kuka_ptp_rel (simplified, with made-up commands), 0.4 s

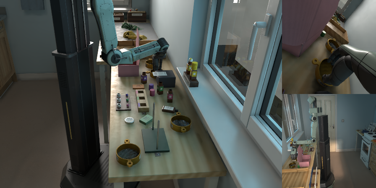R joints -53 1 98 32 -81 -61, 249 413 40, 0 0 -100, -40 92 0, 51, tips 19 22 148, 27 92 150, 5 92 149, -16 92 145. Torso joints 795. Base. Camera 781 -1181 770, -33 81 -48, 92 38 2

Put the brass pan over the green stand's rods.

PTP_REL {A1 0.08, A2 5.78, A3 -7.36, A4 0.26, A5 1.33, A6 -0.99}
GRIP(62.9)
SET_thumb({thumb_x 0.0, thumb_y -3.8, thumb_z 0.0})
SET_index({index_x -0.1, index_y 1.3, index_z 0.9})
SET_middle({middle_x 0.2, middle_y 1.4, middle_z 0.1})
SET_ring({ring_x -0.3, ring_y 2.9, ring_z 0.0})
